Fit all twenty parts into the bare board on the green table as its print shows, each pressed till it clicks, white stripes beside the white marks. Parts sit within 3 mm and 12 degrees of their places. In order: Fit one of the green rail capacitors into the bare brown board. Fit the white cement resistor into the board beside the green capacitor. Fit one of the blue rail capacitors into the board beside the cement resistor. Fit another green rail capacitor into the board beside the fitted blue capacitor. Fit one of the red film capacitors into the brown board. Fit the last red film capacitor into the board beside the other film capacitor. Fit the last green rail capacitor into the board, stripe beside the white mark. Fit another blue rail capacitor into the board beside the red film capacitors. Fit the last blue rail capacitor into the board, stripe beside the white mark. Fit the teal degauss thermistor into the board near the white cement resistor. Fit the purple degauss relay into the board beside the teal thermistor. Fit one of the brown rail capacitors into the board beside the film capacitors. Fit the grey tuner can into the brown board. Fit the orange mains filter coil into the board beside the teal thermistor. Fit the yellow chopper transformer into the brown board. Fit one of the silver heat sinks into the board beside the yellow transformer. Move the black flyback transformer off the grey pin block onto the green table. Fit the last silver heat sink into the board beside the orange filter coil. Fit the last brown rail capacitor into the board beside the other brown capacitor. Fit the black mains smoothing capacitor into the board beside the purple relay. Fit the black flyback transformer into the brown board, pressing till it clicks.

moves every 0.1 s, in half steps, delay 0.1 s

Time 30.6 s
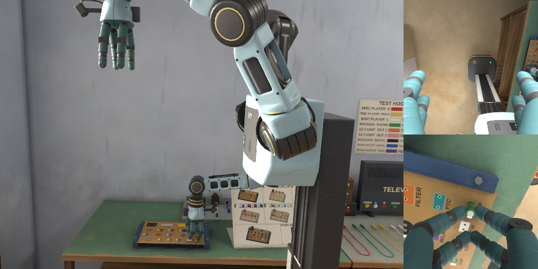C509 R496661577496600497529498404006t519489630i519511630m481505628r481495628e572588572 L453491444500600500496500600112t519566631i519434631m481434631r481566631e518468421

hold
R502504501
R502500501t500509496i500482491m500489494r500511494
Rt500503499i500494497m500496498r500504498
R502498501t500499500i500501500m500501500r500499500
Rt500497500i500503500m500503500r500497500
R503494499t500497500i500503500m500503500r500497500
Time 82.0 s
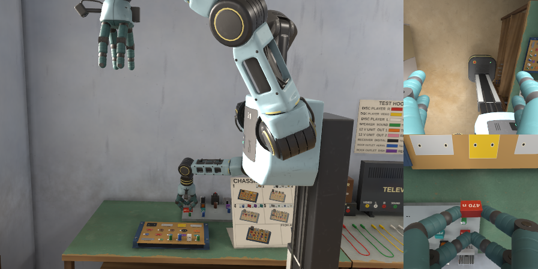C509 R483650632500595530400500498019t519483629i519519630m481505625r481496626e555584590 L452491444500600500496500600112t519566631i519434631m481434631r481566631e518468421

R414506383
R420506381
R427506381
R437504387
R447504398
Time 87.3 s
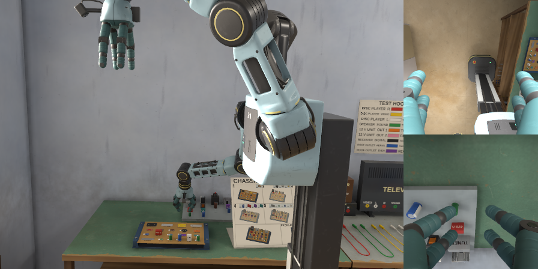C509 R483657649499593538400499498036t518474631i519527631m481526631r481474631e549582595 L452491444500600500496500600112t519566631i519434631m481434631r481566631e518468421

R532500559505500499500
R520498536
R511498516
hold
hold
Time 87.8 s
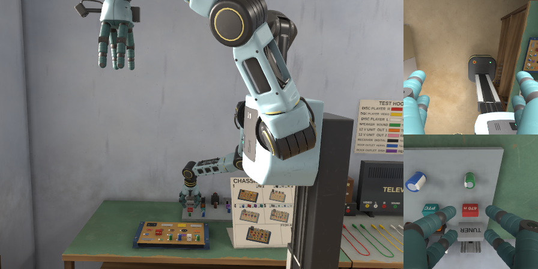C509 R489657661499591540400500498036t518474631i519527631m481526631r481474631e548579598 L452491444500600500496500600112t519566631i519434631m481434631r481566631e518468421

hold
R500500507
R501500517
R500504531
R502508536
R501516533
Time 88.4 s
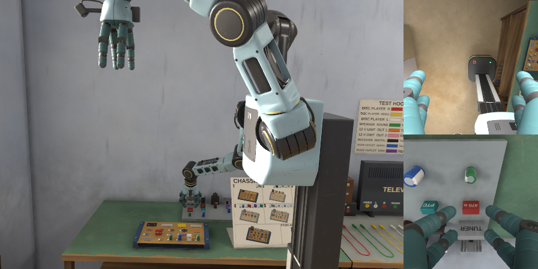C509 R489658663499591541400500498036t518474631i519527631m481526631r481474631e546579598 L452491444500600500496500600112t519566631i519434631m481434631r481566631e518468421

R502522524
R503524511
R503522502
hold
hold
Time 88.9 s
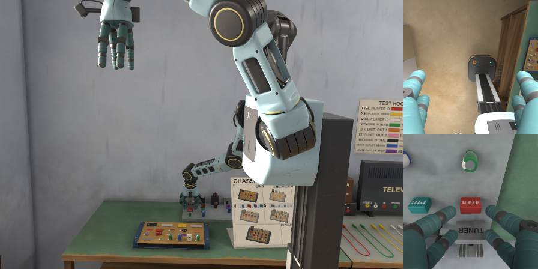C509 R489662668499591541400500498036t518474631i519527631m481526631r481474631e540578599 L452491444500600500496500600112t519566631i519434631m481434631r481566631e518468421

R501500498
Rt500505500i500495500m500495500r500505500
hold
Rt500505500i500494500m500495500r500505500
Rt500504499i500494499m500494499r500506499
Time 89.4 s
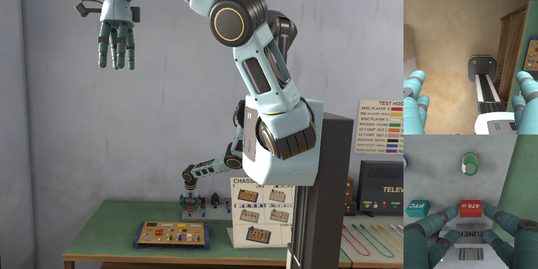C509 R489663668499591541400500498032t518476631i519525631m481524631r481476631e539578599 L452491444500600500496500600112t519566631i519434631m481434631r481566631e518468421

Rt500514495i500479492m500480492r500520492
Rt500504499i500493498m500494498r500506498
Rt500509497i500485495m500489496r500511496
Rt500513496i500480492m500490496r500510496
Rt500516494i500476490m500486494r500514494
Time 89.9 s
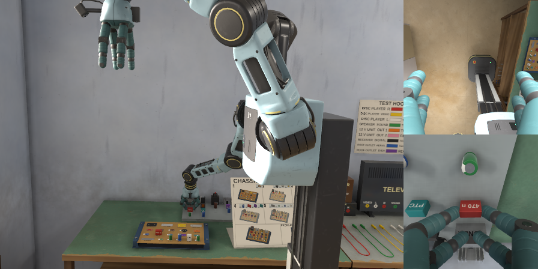C509 R489663668499591541400500498022t518481630i519519631m481510628r481490628e539578599 L452491444500600500496500600112t519566631i519434631m481434631r481566631e518468421

Rt500526487i500462477m500476484r500524484
Rt501534479i500452462m500467472r500533472
Ri500452461m500467471r500533471
Rt500534479i500450459m500466470r500534470
hold
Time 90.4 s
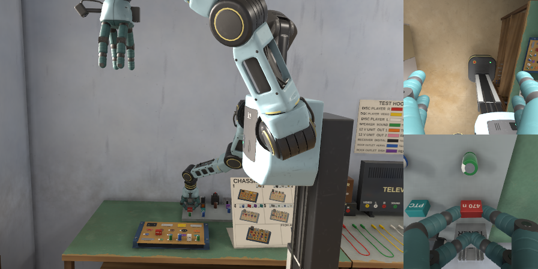C509 R489663668499591541400500498020t519483629i519519631m481505626r481495626e539578599 L452491444500600500496500600112t519566631i519434631m481434631r481566631e518468421

hold
R502484497
R500472493
R488464474
R472466450
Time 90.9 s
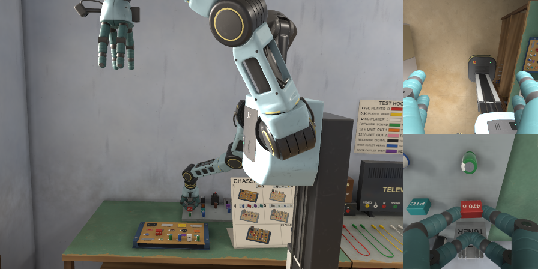C509 R488662668499591541400500498019t518483629i519519631m481505626r481495626e540578599 L452491444500600500496500600112t519566631i519434631m481434631r481566631e518468421

R452472422
R436476401
R427482386
R422484378
R421486375
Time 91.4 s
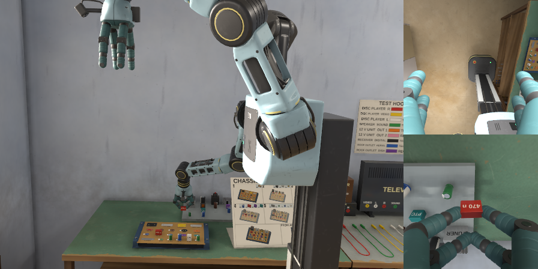C509 R479656653499591541400500498019t518483629i519519631m481505626r481495626e543581596 L452491444500600500496500600112t519566631i519434631m481434631r481566631e518468421

R419486374
R419486374
R419488374
R421488375
R423490376
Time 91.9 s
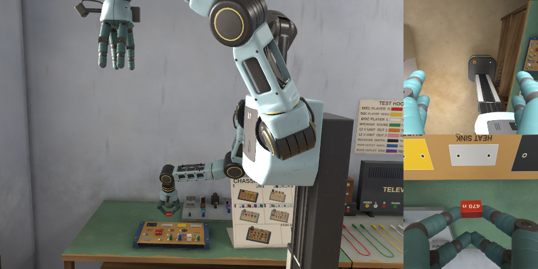C509 R463654628499591541400500498019t518483629i519519631m481505626r481495626e536586587 L452491444500600500496500600112t519566631i519434631m481434631r481566631e518468421

R428490387
R437490399
R449492418
R461494437
R477498460
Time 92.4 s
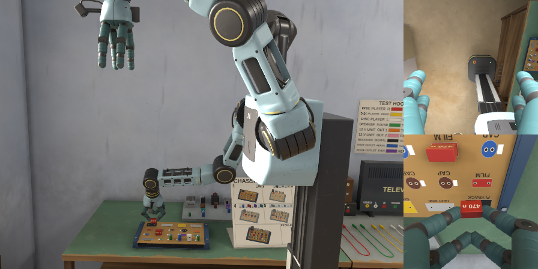C509 R450653607500591541400500498019t518483629i519519631m481505626r481495626e525588578 L452491444500600500496500600112t519566631i519434631m481434631r481566631e518468421

hold
hold
hold
Rt500533480i500450457
hold
